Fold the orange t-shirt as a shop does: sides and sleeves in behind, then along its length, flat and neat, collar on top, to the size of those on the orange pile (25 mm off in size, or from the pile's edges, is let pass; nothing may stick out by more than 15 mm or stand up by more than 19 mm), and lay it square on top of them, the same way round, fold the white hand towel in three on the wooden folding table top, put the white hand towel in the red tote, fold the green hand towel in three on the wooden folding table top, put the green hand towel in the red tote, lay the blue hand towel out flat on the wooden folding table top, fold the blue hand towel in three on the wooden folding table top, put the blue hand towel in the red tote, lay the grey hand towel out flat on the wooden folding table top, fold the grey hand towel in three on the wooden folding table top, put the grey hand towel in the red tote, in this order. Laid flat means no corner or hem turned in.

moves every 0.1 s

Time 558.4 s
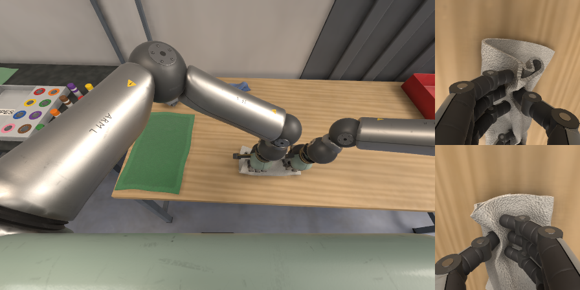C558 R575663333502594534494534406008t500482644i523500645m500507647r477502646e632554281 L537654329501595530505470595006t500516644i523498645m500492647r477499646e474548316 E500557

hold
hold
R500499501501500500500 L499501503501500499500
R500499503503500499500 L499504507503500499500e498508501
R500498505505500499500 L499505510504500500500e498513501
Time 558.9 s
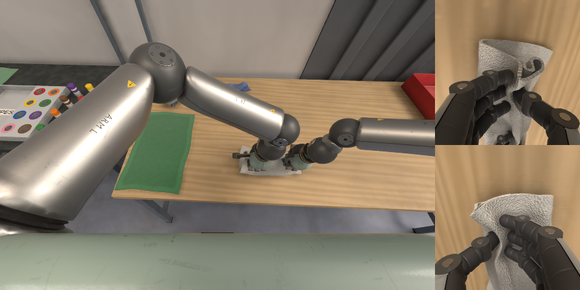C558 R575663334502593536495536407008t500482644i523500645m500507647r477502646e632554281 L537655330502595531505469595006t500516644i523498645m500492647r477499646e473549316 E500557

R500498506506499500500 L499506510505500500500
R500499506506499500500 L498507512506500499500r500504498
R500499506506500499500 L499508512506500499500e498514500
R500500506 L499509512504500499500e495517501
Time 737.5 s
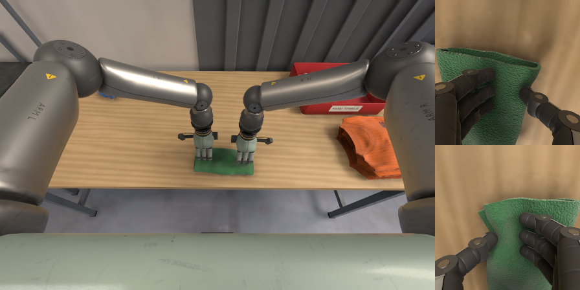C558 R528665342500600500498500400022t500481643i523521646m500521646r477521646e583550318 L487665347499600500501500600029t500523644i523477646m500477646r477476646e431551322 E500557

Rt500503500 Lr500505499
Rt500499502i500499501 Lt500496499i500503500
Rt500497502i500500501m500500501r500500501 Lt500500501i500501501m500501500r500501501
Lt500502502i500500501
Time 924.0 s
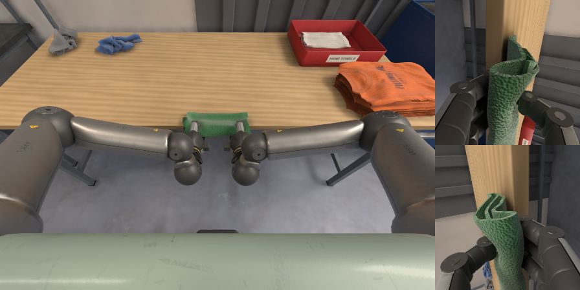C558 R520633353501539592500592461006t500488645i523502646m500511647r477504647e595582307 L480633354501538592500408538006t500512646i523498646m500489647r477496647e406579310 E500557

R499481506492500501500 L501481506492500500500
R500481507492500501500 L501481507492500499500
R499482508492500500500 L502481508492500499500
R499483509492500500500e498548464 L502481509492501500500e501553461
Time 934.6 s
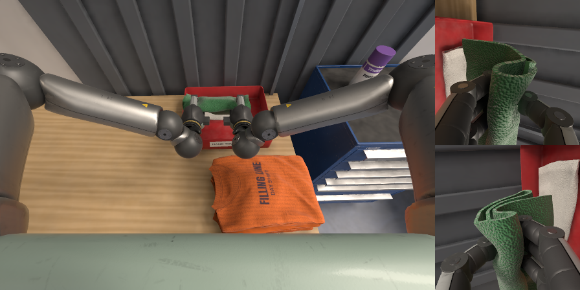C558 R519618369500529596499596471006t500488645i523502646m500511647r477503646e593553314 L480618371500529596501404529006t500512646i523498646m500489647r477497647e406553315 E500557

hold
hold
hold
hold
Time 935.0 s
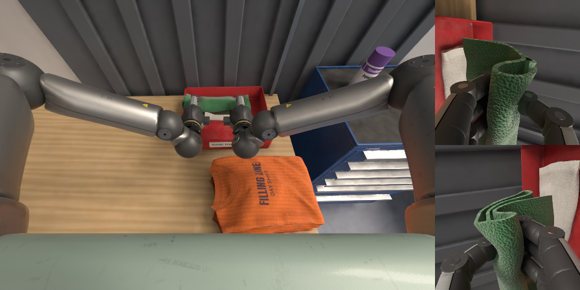C558 R520618369500528596500596472006t500488645i523502646m500511647r477503646e593553315 L480618371500528596500404528006t500512646i523498646m500489647r477497647e407553315 E500557

hold
hold
hold
hold
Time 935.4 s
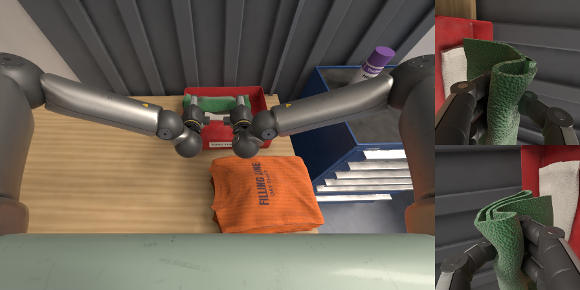C558 R520618370500529596500596471006t500488645i523502646m500511647r477503646e593553315 L480618371500528596500404528006t500512646i523498646m500489647r477497647e407553315 E500557

hold
hold
hold
R502500506499500500500 L502500505499500500500
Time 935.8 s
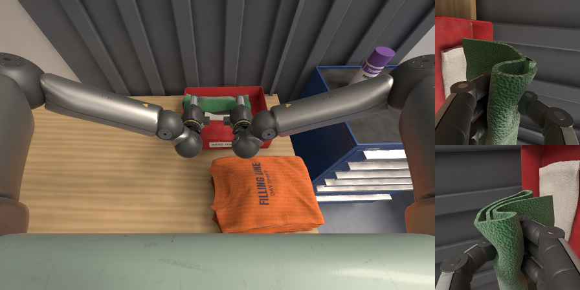C558 R520618370500528596500596472006t500488645i523502646m500511647r477503646e593553315 L480618371500528596500404528006t500512646i523498646m500489647r477497647e407553316 E500557

R504501513 L504501512
R505501518498499500500 L505501518498499500500
R506501520496499500500 L506501520497499500500
R506502522496500500500 L506502521496500500500
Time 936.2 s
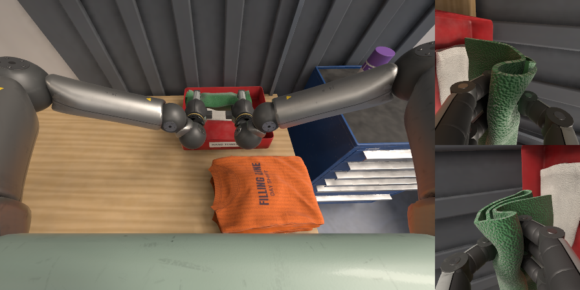C558 R522619377499532595500595468006t500488645i523502646m500511647r477503646e592547315 L482619378499532595500405532006t500512646i523498646m500488647r477497647e408555316 E500557

R507503524496500500500 L508502523496500500500
R507502524496499500500 L508502523496500500500
R508502524496499500500 L507502523496500499500
R507502525496499500500 L507502523497499499500
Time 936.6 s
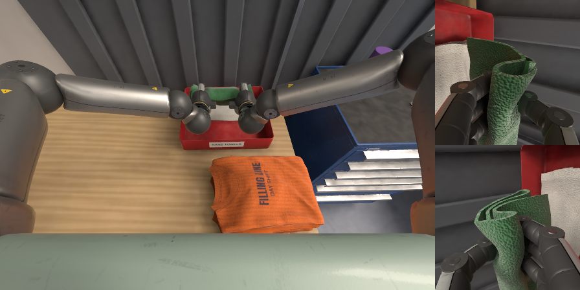C558 R525620387499537593500593463006t500488645i523502646m500511647r477503646e591542315 L485620387499537593500407537006t500512646i523498646m500488647r477497647e411557317 E500557

R507502525496499500500 L508502524497499500500
R507502524496499500500 L507502523496500500500
R507502524497500500500e499504501 L507502523496500500500
R506504523497500500500e502511500 L506504522497500500500
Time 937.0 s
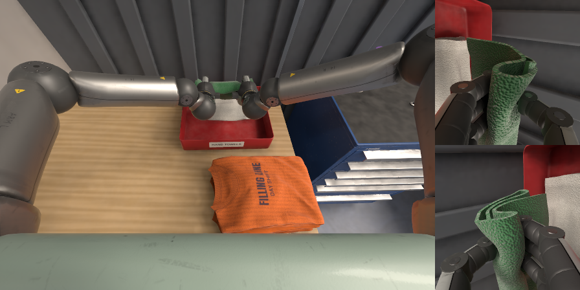C558 R528622399498543590501590457006t500488645i523502646m500511647r477503646e590540315 L489622400498543590499410543006t500512646i523498646m500488647r477497647e416558318 E500557

R505507522496499500500e499511502 L505506522496500500500
R503510521495499500500 L503509521495500500500
R501511520495500500500 L501512520495500500500
R500514519495500500500 L499514519495500499500
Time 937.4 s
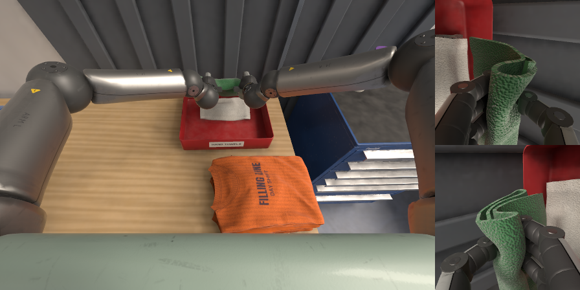C558 R529627409498549587501587451006t500488645i523502646m500511647r477503646e588544316 L490627409498549587499413549006t500512646i523498646m500488647r477497647e422560320 E500557

R499516518495500499500 L499516518495500499500
R499517516495500499500 L499517516495500500500
R500519513495500500500 L499519513496500500500
R500519509496500500500 L500520509497500500500
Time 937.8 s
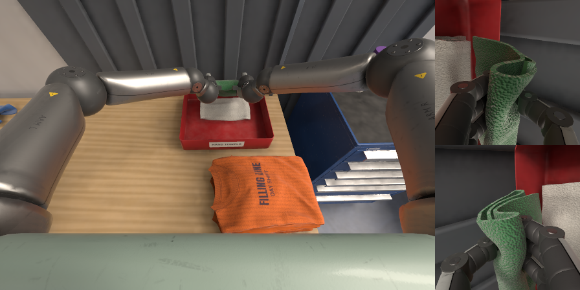C558 R530634416498555584502584445006t500488645i523502646m500511647r477503646e582549318 L490633416498555584499416555006t500512646i523498646m500488647r477497647e428563320 E500557

R499519505497500500500 L499519505497500500500
R499518502 L500517502
R500515500499500500500 L499515500499500500500
R500508499 L500508499
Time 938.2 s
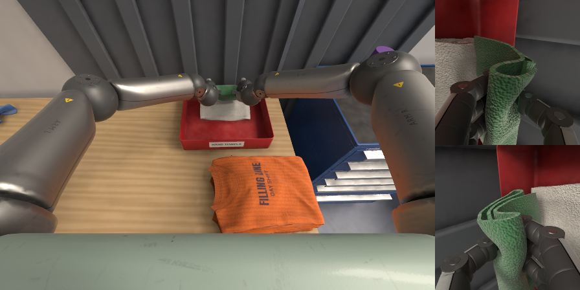C558 R529643419498558581501581442006t500489645i523502646m500511647r477503646e579555319 L490642419498558582499418558006t500512645i523498646m500488647r477497647e432567320 E500557

R500501499
hold
L499499498
hold
hold
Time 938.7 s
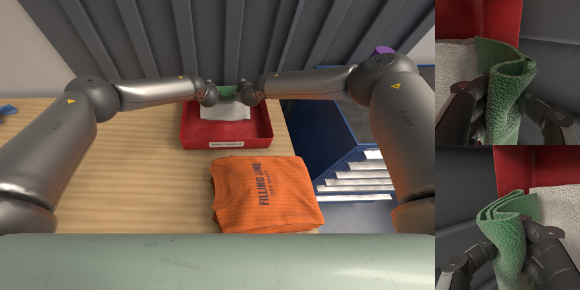C558 R529644419498558581501581442006t500489645i523502646m500511647r477503646e579555319 L490644419498558581499419558006t500512645i523498646m500488647r477497647e433567320 E500557

L499499499
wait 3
R500501496 L499501496
R500503494 L499503494
R500504492 L499504492500500499500
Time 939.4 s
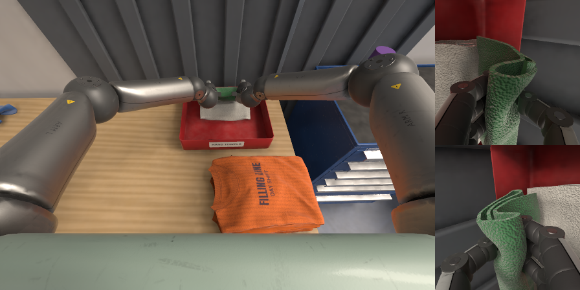C558 R529645418498558581501581442006t500489645i523502646m500512647r477503646e579556319 L490645418498558581499419558006t500512645i523498646m500488647r477497647e432568320 E500557

R500505491 L499504491
R500506490 L499505490
R500506489 L499505489
R500505489 L500505489
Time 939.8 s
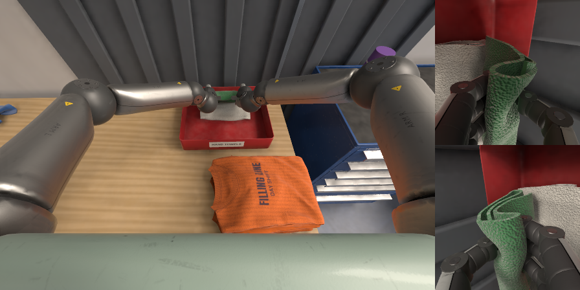C558 R529648414498558581501581442006t500489645i523502646m500512647r477503646e580556318 L490648414498558581498419558006t500512645i523498646m500488647r477497647e430569319 E500557

R500505489 L499505489
R500506489 L500506489
R500506489 L500506489
R500506490e503509498 L500507489
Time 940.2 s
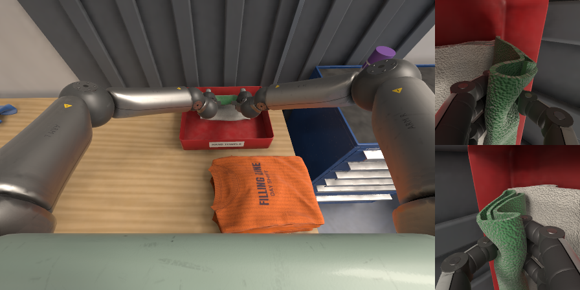C558 R529651410498558581501581442006t500489645i523502646m500512647r477503646e582558318 L490650410498558581498419558006t500512645i523498646m500488647r477497647e428570319 E500557

R500506490e505511497 L500507490
R501507490e505511497 L500507490
R501507491e502511498 L500506490
R500507491e502509498 L499507491
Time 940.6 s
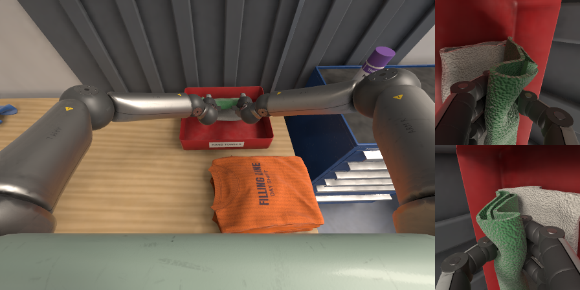C558 R530654406498558581501581442006t500489645i523502646m500512647r477503646e585562317 L490654406498558581498419558006t500512645i523498646m500488647r477497647e428572318 E500557

R499507491 L499508492499500500500
R500507492 L500508492
R500507493499500500500 L500507492499500500500
R500507493 L500506493499500500500
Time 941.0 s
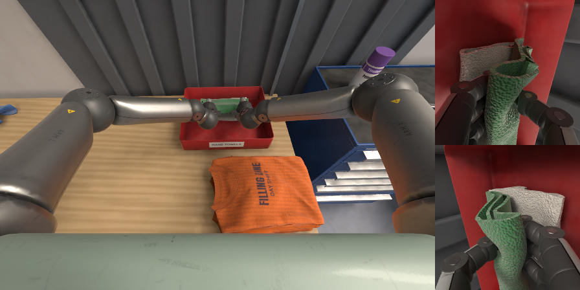C558 R530658403498558581501581442006t500489645i523502646m500512647r477503646e585564316 L490658403498559581499419559006t500512645i523498646m500488648r477497647e428574318 E500557

R500505494499500500500 L499504495
L500502496
hold
R500499499
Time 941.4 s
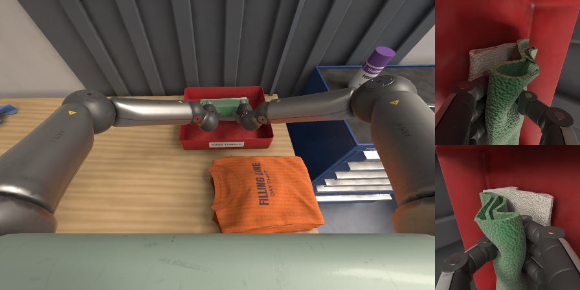C558 R530660402498560580501580440006t500489645i523502646m500512647r477503646e585565316 L490660402498559580499420559006t500512645i523498646m500488648r477497647e427574317 E500557

hold
Lt500503499i500497500m500501499r500497500
Lt500505499
Lt500506500i500497500r500497500
Lt500507500i500496500r500497499
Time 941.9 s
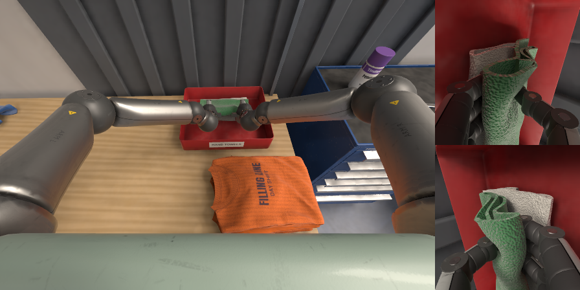C558 R530660402498560580501580440006t500489645i523502646m500512647r477503646e585565316 L490660402498560580499420560011t500516645i523495646m500488647r477493647e427574317 E500557

Lt500508501i500496501r500497500
Lt500508501i500495501r500496500
Lt500509501
Lt500508500
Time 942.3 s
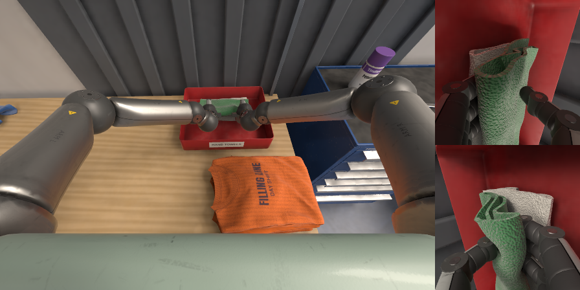C558 R530660402498560580501580440006t500489645i523502646m500512647r477503646e585565316 L490660402498560580499420560020t500526646i523490647m500488647r477489647e427574317 E500557

Lt500508500
Lt500508500
Lt500508500
Lt500508499
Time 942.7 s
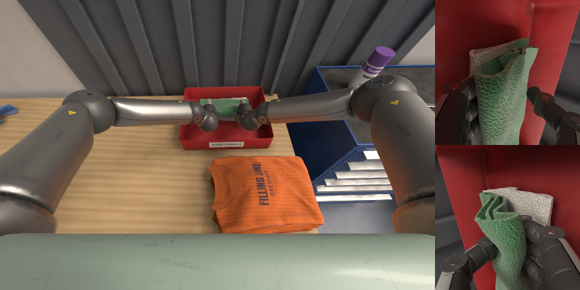C558 R530660402498560580501580440006t500489645i523502646m500512647r477503646e585565316 L490660402498560580499420560029t500535646i523489647m500488647r477489647e427574317 E500557

Lt500508499
Rt500497499i500503500m500500499r500503500 Lt500507499
Rt500493500
Ri500503500r500503500
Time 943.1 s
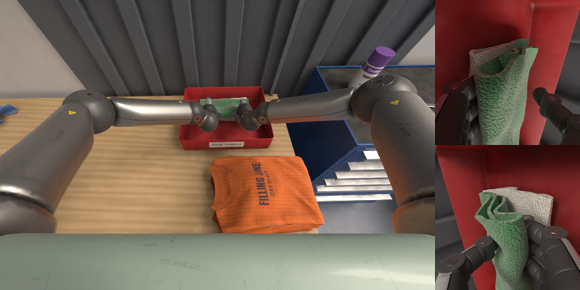C558 R530660402498560580501580440011t500485645i523505646m500512647r477506646e585565316 L490660402498560580499420560036t500542645i523489647m500488647r477489647e427574317 E500557

Rt500492501i500504500r500503500
Rt500491501i500504500m500499500r500504500
Rt500491501i500505501r500504500
Rt500491500
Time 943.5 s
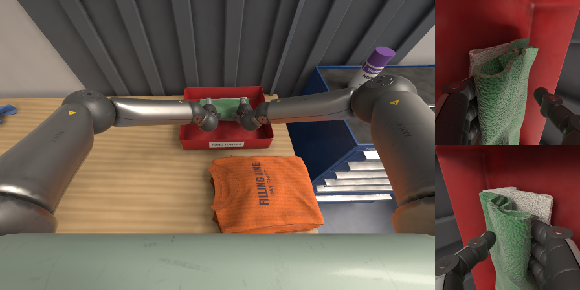C558 R530660402498560580501580440019t500476646i523510646m500512647r477510646e585565316 L490660402498560580499420560036t500543645i523489647m500488647r477489647e427574317 E500557

Rt500491500r500502500
Rt500491500i500501500
Rt500491500
Rt500491500
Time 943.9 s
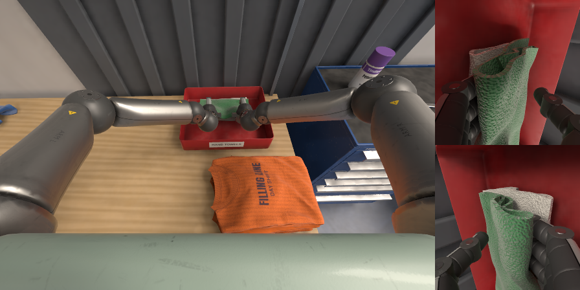C558 R530660402498560580501580440028t500466646i523511647m500511647r477511646e585565316 L490660402498560580499420560037t500543645i523489647m500488647r477489647e427574317 E500557

Rt500491499
Rt500493499
hold
R500499497499500499500 L499499498498500500500
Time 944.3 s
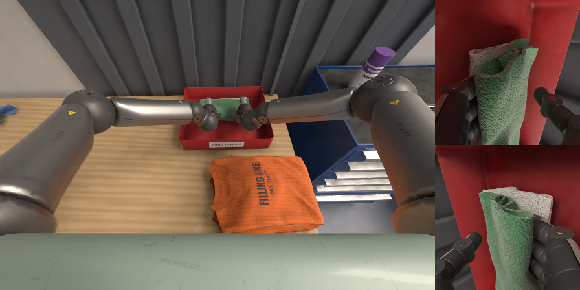C558 R530660402498560580501580440036t500458645i523511647m500511647r477511646e585565316 L490660402498560580499420560037t500543645i523489647m500488647r477489647e427574317 E500557

R500500496497500499500 L499500497497500500500
R499500496496501500500 L499501495496500500500
R500501495495501500500 L500501494494500500500
R500501495494500500500 L500501494494500500500
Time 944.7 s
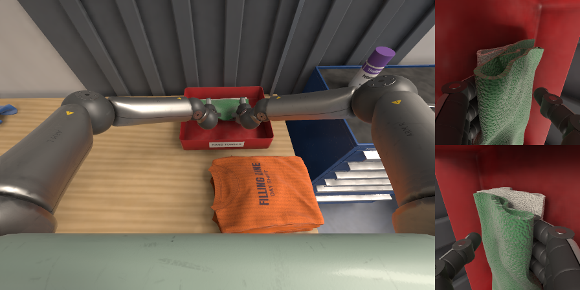C558 R530661400499565576501576435036t500458645i523511647m500511647r477511646e586565316 L490660400498566575499425566036t500543645i523489647m500488647r477489647e427575317 E500557

R500501494494500500500 L500501494494500500500
R500501494494500500500 L500501494494500500500
R500501494494500499500 L500500495494500499500
R500500495494500499500 L500501494495500500500
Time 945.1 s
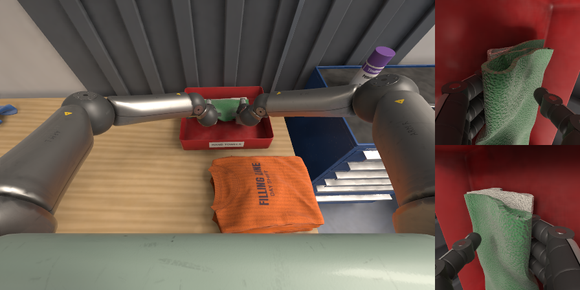C558 R530662398499571571502571429036t500458645i523511647m500511647r477511646e586564316 L490661398499571570498430571036t500543645i523489647m500488647r477489647e427575317 E500557

R500500494495500500500 L499500494495500500500
R500501494495500500500 L500500494495500500500
R500500494495500500500 L500500495495500500500
R500500494495500500500 L501500494495500500500
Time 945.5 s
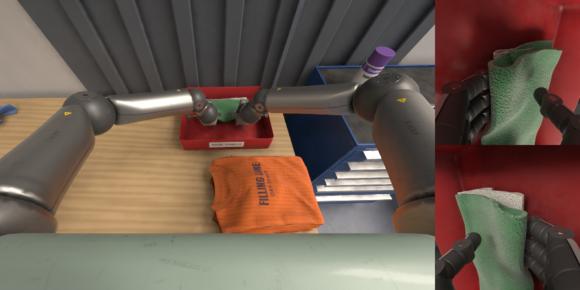C558 R530662395499577564502564423036t500458645i523511647m500511647r477511646e585564316 L490662395499577564498436577036t500543645i523489647m500489647r477489647e427575317 E500557

R501500493495500500500 L500499494495500500500
R500500493496500500500 L500500493496500500500
R499499494496500499500 L500500494496500500500
R499500494496500499500 L500500494496500500500
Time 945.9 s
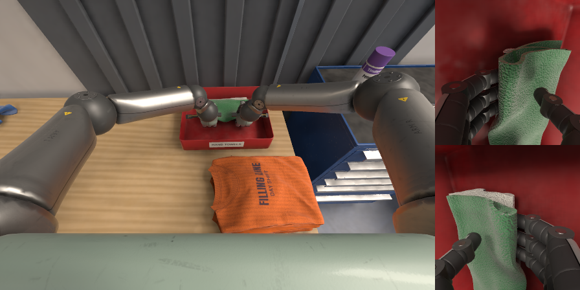C558 R529663393499581559502559419036t500458645i523511647m500511647r477511646e585563316 L490663393499581558498442581036t500543645i523489647m500489647r477489647e428575317 E500557

R500499494497500500500 L499499494497500500500
R500500493497500500500 L499500493497500500500
R500500494497500500500 L500499493497500500500
R500500495 L500499495
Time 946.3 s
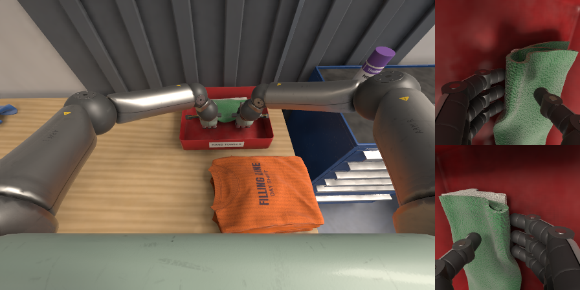C558 R530663391499583555502555417036t500458645i523511647m500511647r477511646e585563316 L490663391499583555498445583036t500543645i523489647m500489647r477489647e428575317 E500557

R500499497
hold
hold
R500499495498500500500 L500499494498499500500
R500498491497500500500 L500499490497499499500
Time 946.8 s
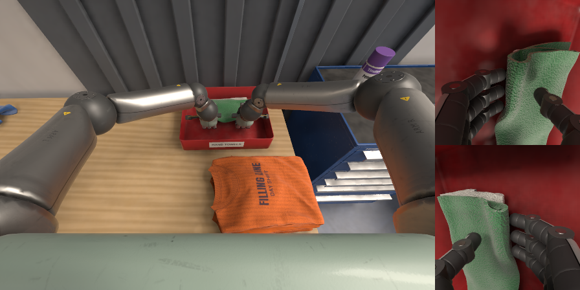C558 R530663390499584555502555416036t500458645i523511647m500511647r477511646e586563316 L490663390499584554498446584036t500543645i523489647m500489647r477489647e428575317 E500557

R500497488496500500500 L500498488496500499500
R500497487494500500500 L500497487495500500500
R500496488493500500500 L501496488493500500500
R500494490493500500500 L501494489493500500500
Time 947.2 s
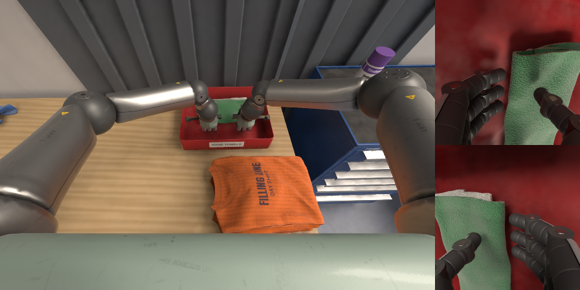C558 R530662385499588547502547412036t500458645i523511647m500511647r477511646e587561316 L491663385499588547497453588036t500543645i523489647m500489647r477489647e428575317 E500557

R500491492494500500500 L500490492494500500500
R500488493495500500500 L499488494496500500500
R500485495496500500500 L499486496497500500500
R499484498497500500500 L499484498497500500500
